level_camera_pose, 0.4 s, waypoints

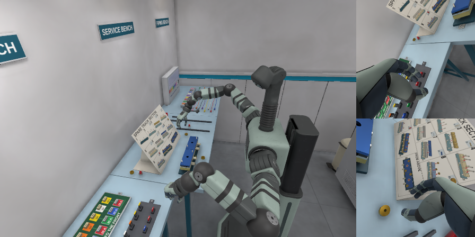R -10 754 1263, 1 100 0, -86 1 -50, 36, tips 13 15 104, 20 63 106, 5 64 105, -8 34 56. L -53 690 553, 0 100 0, 76 0 -65, 24, tips 13 -21 104, 19 -57 105, 5 -57 105, -8 -34 55. Base. Camera 842, -3 48 88, 100 6 0
R497688566501600500414501450036t500500500i500500500m500500500r500500500 L487673388500600500576500435024t500500500i500500500m500500500r500500500 B500500500

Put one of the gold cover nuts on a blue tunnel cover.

R484698579500600500418500443036 Lm500500499
